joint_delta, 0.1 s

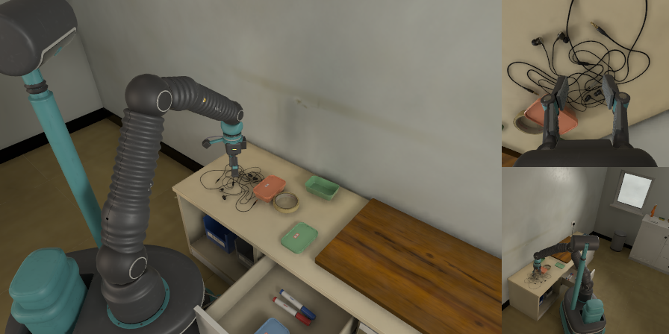R joints -57 25 103 2 53 48, 340 453 472, -4 0 -100, -14 99 0, 51. Torso joints 89. Camera 399 -596 1282, 0 79 -61, 100 -4 -4

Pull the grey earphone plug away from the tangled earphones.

R527521448512542527509
